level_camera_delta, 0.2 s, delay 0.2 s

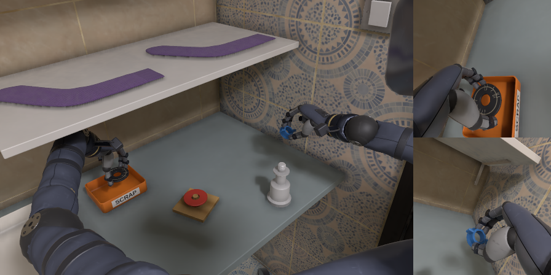R 215 509 820, -48 77 42, -22 -57 79, 22, tips 15 26 124, 24 65 126, 6 63 125, -10 43 56, -22 42 51. L -297 594 762, 2 100 1, -26 2 -97, 63, tips 15 -5 125, 24 -83 126, 6 -83 125, -10 -42 57, -21 -41 52. Base. Camera 674, -3 54 84, 100 5 0

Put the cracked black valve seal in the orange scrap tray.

R500500500500500500485t503531489i497482494m499486493r500500500l501499501 L494502501499499502485t500492500i500503500m500504499r500500500l501501500 B500500500
